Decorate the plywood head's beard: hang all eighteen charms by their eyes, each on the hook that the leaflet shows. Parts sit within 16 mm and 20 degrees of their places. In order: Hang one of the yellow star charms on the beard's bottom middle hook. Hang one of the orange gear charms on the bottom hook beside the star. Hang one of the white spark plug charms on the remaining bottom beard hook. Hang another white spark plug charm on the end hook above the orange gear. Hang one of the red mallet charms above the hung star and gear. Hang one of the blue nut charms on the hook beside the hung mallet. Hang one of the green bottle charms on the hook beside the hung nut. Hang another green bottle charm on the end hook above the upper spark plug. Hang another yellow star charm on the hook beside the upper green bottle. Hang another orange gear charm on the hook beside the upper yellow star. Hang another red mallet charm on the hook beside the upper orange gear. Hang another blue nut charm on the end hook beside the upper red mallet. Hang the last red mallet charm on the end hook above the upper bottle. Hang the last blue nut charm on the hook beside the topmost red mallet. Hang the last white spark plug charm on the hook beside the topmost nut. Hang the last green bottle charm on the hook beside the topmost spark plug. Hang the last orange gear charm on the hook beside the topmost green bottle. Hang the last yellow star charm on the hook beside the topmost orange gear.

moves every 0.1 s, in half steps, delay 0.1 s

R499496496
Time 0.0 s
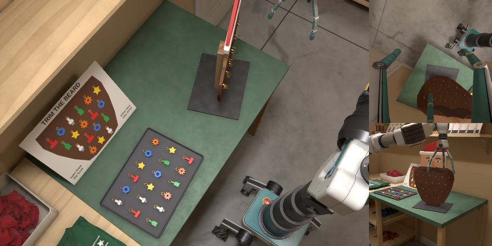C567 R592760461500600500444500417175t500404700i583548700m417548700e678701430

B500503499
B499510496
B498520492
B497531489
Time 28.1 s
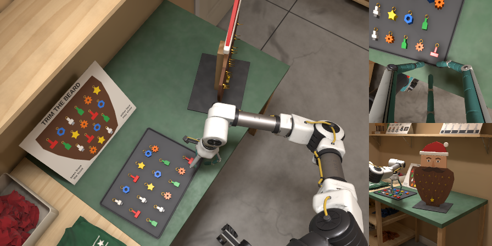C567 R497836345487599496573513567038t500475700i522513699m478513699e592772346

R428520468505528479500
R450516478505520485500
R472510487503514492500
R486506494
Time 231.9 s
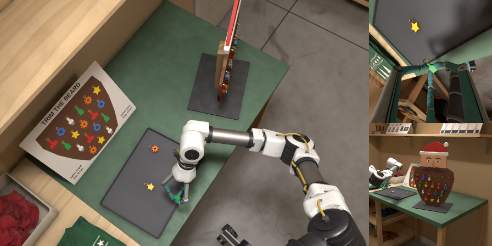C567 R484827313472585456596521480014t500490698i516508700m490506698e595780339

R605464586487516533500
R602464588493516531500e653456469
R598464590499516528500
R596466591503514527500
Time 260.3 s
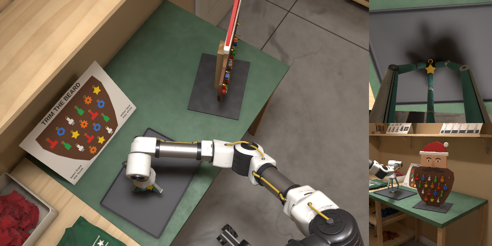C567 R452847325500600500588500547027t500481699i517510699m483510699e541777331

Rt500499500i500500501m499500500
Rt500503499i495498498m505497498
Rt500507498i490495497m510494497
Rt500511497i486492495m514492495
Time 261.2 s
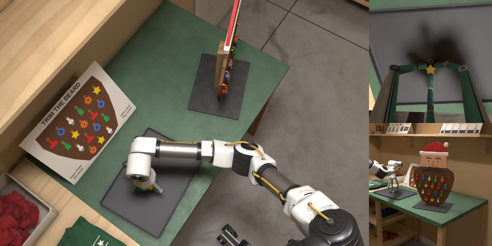C567 R452848325500600500588500547023t500483698i515509699m483509699e541777331

R500494497
R500486497
R500476497
R501468499
R511462501496500501500
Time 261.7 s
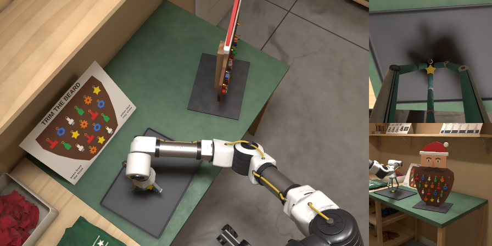C567 R452845325500600500588500547023t500483698i515509699m484509699e541776332

R527458506491500505500
R553456511484500509500
R579456515477498516500e606520533
R604460519471496524500e649528533
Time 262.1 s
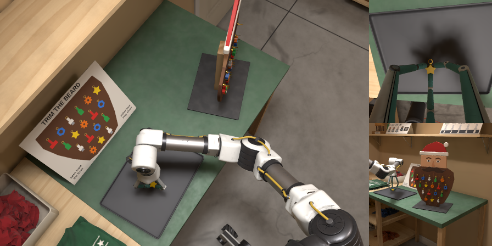C567 R459838326495600492588508547023t500483698i515509699m484509699e552776337

R621462523467496532500t500508498i487495496e681530524
R633466525471496537500e700520512
R638468526477496537500e705508500
R637474529484496533500
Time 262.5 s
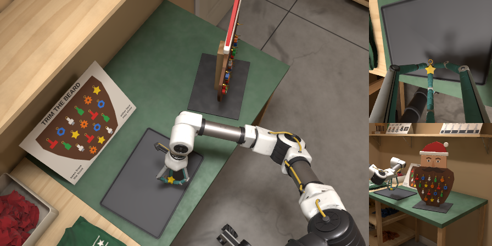C567 R480832330475594475582534545023t500482698i515509699m483509699e585781340

R633478533489496529500
R630484542495498524500
R627488547496498520500
R623490555501498516500
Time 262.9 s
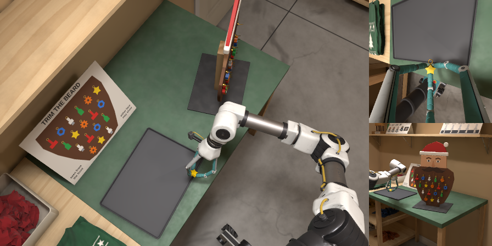C567 R502828337461587470575549545023t500482698i515509699m483509699e616775337

R619490562502500511500
R613488570505500509500e604432478
R607486579508500506500e589434479
R599484585511500506500e576432482
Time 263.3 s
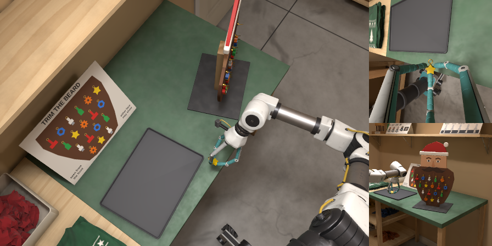C567 R524826351455585472571553546023t500482698i515509699m483509699e635763333

R590480593511500506500
R582474599511500509500
R574470605512502510500
R567466609514502512500
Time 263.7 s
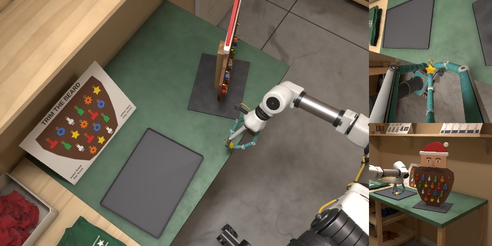C567 R537822369450584478569553550023t500482698i515509699m483509699e644753332

R561462612515504513500
R556458612515504516500
R551456613515506519500
R547456614516508521500
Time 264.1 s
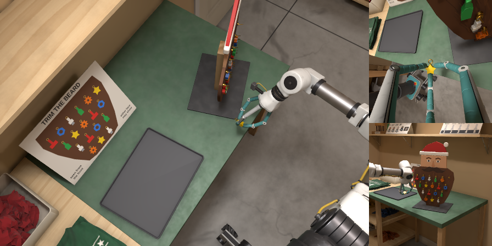C567 R546815390441580486564556552023t500482698i515509699m483509699e646749331

R544456614519508521500
R540454612522510524500
R537454612524510524500
R533454613527510524500
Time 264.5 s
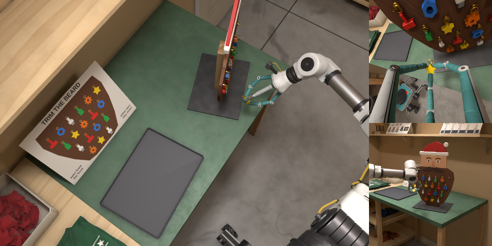C567 R553807411430572499559558556023t500482698i515509699m483509699e645752332

R529454615530510524500i487495496m515493495
R523454617531512523500
R519456616533514521500
R513456615533516519500
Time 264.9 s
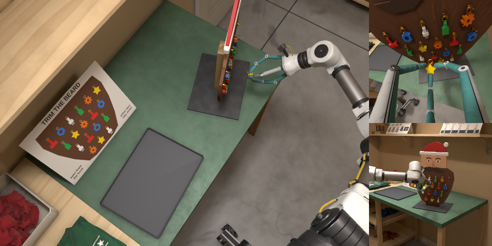C567 R556799433422560516555555563023t500483698i515509699m484510699e639757334

R509456617533518519500
R503454616532520517500
R496454614529520514500
R492458602526520511500
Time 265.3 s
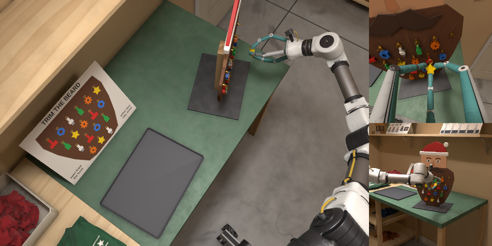C567 R556792453419549532556550566023t500483698i515509699m484510699e628760340

R490462587521518508500
R491468565514516506500
R492474545510512505500
R495484524
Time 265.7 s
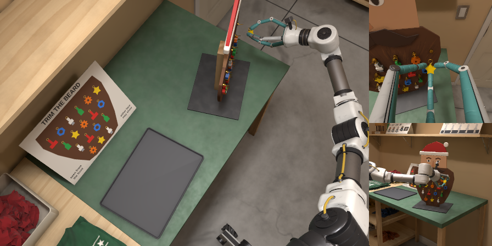C567 R555787467420542544560547565023t500483698i515509699m484510699e619760345

R498490510
hold
R500494497501502501500
hold
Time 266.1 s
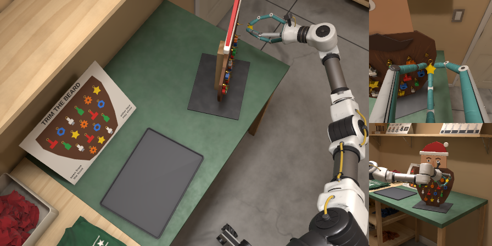C567 R555786469420540545560546565023t500483698i515509699m484510699e618760346

hold
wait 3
R500494492
hold
hold
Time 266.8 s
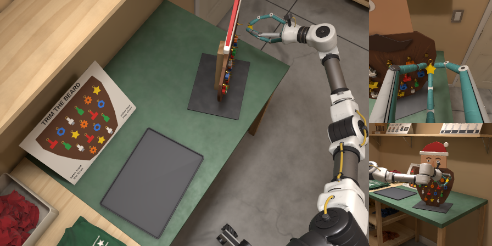C567 R555786469421540546560546565023t500483698i515509699m484510699e618760345

hold
hold
R496496496
R490496495
R485496495
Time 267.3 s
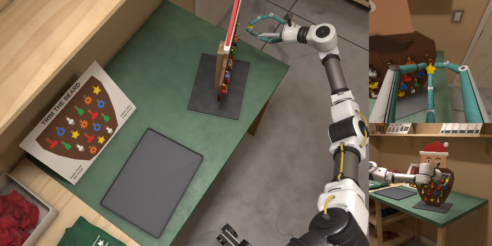C567 R554786469421540546560546565023t500483698i515509699m484510699e618760345

R480496496
R477498499
R476500500i487496496m514492495
R477504499
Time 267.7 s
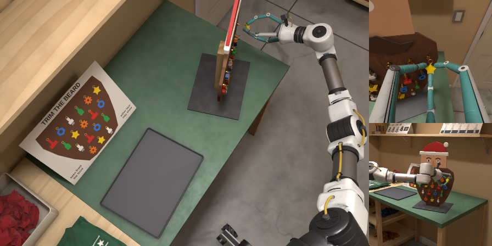C567 R551786470420540546560546565023t500483698i515509699m484510699e616760346

R480504499
R483504499
R485502498
R487502498
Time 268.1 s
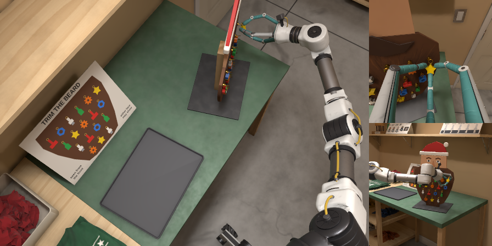C567 R547787471420540546560546565023t500483698i515510699m483509699e614761347

R490500495t500506498i491497497m511494496
Rt500502499i497499499m504498499
R497498494t500499500i501500500m499500500
Rt500499500i501501500m499500500
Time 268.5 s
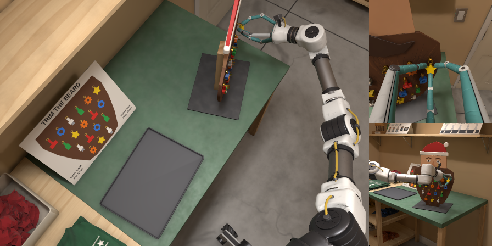C567 R546788471421540546560546565025t500482698i516510699m482510699e613761347

Rt500498500i501501500m499501500
Rt500497500i502501500m499501500
Rt500497500i503502500m497502500
Rt500497500i503502500m498501500
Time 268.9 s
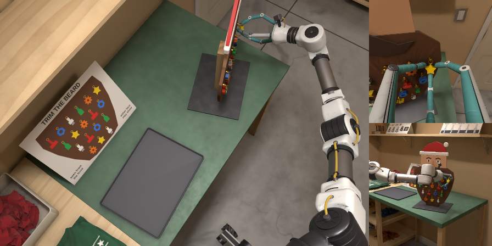C567 R546788471420540546560546565031t500478698i518511699m480511699e613761347

Rt500497501i503501500
hold
Rm499501500
Rt500499500i501500500
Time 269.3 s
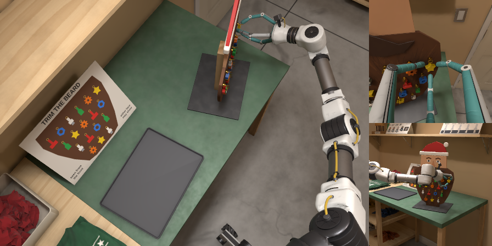C567 R546788471420540546560546565036t500475699i521513699m479512699e613761347

hold
R502496493
R509492489501500501500
R519488483503498503500
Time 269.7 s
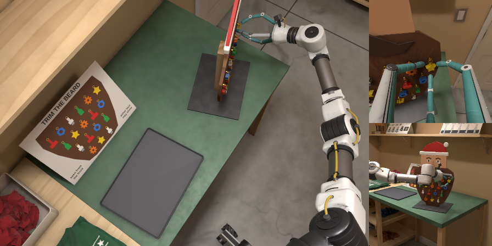C567 R547788471420539546560546565038t500475699i522513699m478513699e613761347

R533484468504498507500
R548482451507496510500
R556486430508494515500e556540449
R559492414509494516500e563552432
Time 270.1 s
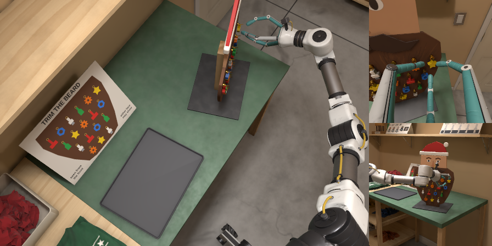C567 R555785462417533545556548568038t500475699i522513699m478513699e622765341

R553502401510494517500
R547510395509494516500
R541516390509494516500
R534522388508494515500
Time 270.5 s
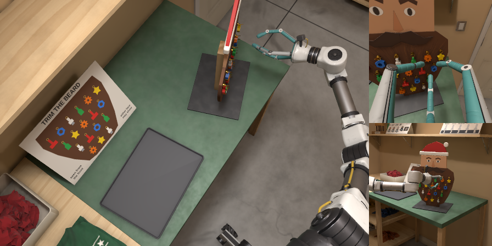C567 R562786447413524544550549572038t500475699i522513699m478513699e633775325

R525526394506494513500
R519524405505496512500
R514522423505496509500
R508516441
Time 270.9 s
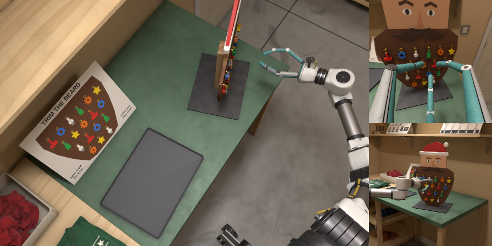C567 R566791430411516543545549575038t500475699i522513699m478513699e638784309

R503510462
R501504477501498501500
hold
R499498493
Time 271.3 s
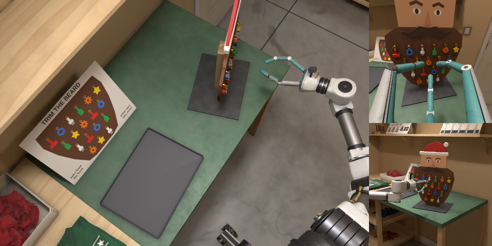C567 R566792426411515542544549575038t500475699i522513699m478513699e639787305

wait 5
R500498497
R499498499
hold
hold
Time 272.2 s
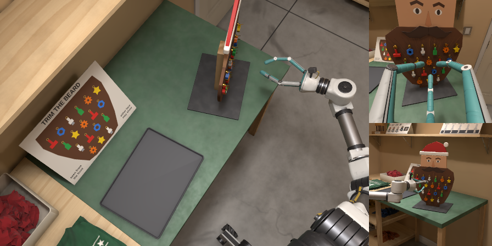C567 R566792426410515542543549575038t500475699i522513699m478513699e639787305

hold
hold
hold
hold
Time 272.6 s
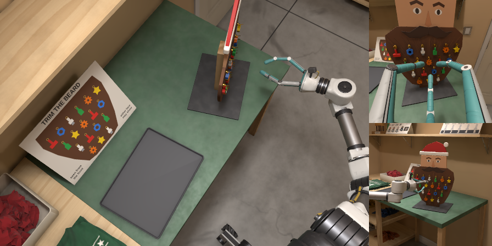C567 R566792426410515542543549575038t500475699i522513699m478513699e639787305

hold
hold
hold
hold
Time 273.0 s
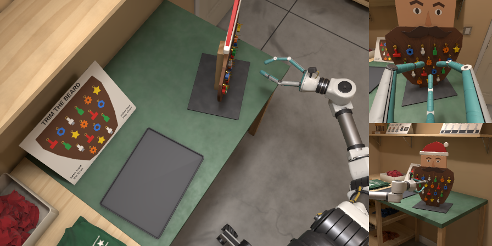C567 R566792426410515542543549575038t500475699i522513699m478513699e639787305

done
